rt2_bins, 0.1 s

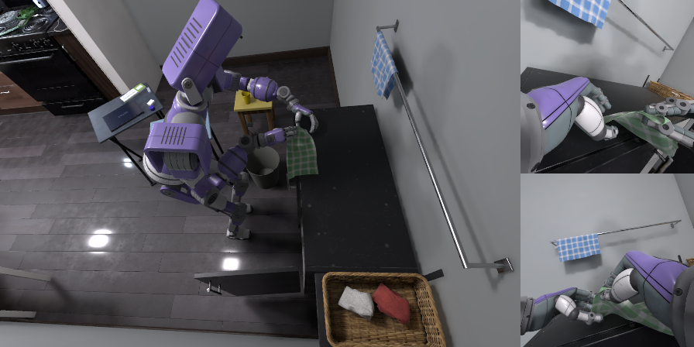R 434 114 883, 78 53 -34, 61 -49 63, 0, tips 14 37 126, 19 50 125, 3 48 126, -13 47 122. L 493 141 831, 0 -85 -52, -96 14 -24, 38, tips 15 -20 124, 21 -73 125, 4 -73 125, -13 -73 122. Base. Camera 439 -645 1750, -15 52 -84, 99 4 -15

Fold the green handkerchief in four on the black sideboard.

0 128 128 128 128 128 128 254 128 128 128 128 128 128 128 128 128 128 128 128 128 128 128 128 128 128 171 128 127 128 128 129 128 128 129 128 128 130 128 128 128 128
